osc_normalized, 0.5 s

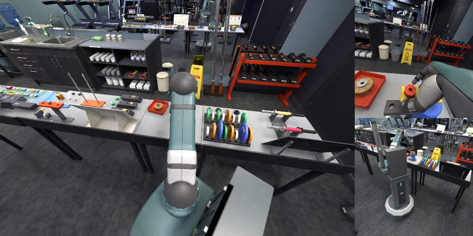R 487 -527 983, 47 3 -88, 7 -100 0, 28, tips 15 17 124, 15 76 126, 6 44 73. Base. Head -52 46. Camera -10 109 1641, 43 -55 -72, -79 -62 0

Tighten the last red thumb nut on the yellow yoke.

[0.003, 0.001, -0.018, -0.035, 0.207, 0.205, 0.41, 0.000, 0.000, 0.000, 0.000, 0.000, 0.000, 0.001, -0.001, 0.007, 0.000, 0.000, 0.000, 0.000, 0.000]
